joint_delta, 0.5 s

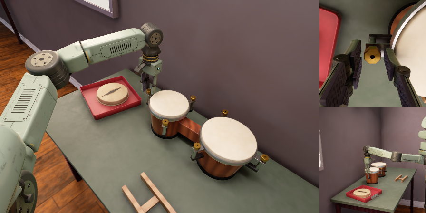R joints -17 101 85 72 82 98 155, 800 -211 176, 0 0 -100, -53 -85 0, 32. Torso joints 621. Base. Camera 122 -303 697, 74 4 -68, 12 -99 7

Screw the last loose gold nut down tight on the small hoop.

R500512516499483489103497 B500500500
